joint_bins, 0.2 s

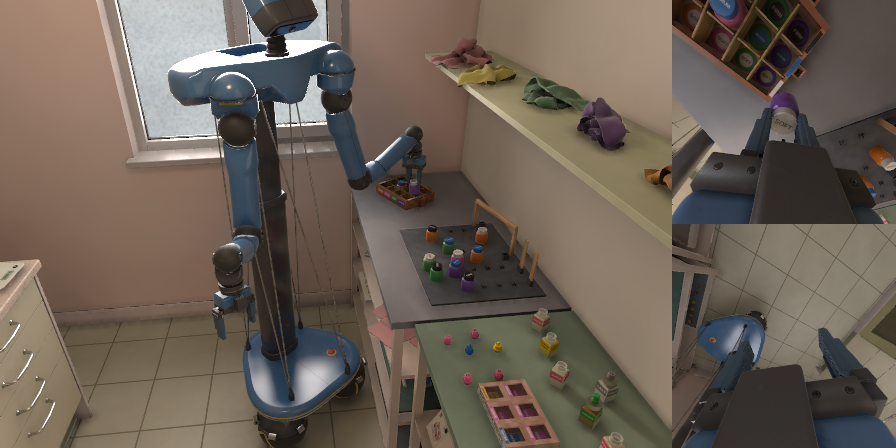R joints 45 1 116 0 -113 -45, 336 -470 992, 5 -5 -100, 0 -100 5, 94. L joints 81 11 108 0 -113 26, 149 633 1013, 2 9 -100, 96 29 4, 35. Torso joints 800. Base. Camera 1309 -1026 1947, -61 61 -50, 71 70 -2

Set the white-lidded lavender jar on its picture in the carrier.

128 128 128 128 128 128 255 140 133 119 127 127 93 0 128 128 128 128
